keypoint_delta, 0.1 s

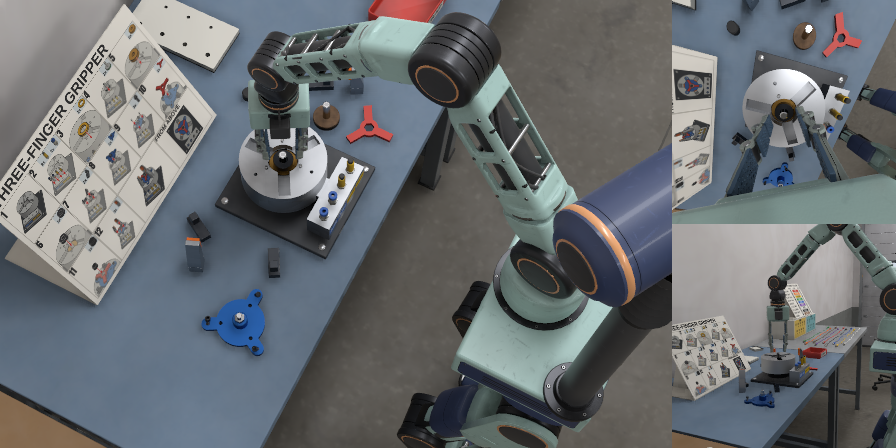R -75 1707 869, 0 100 0, 100 0 4, 43. Base. Camera 1849, 1 92 39, 100 -1 0

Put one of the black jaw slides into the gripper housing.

R497493478501501500501500500 B500500500
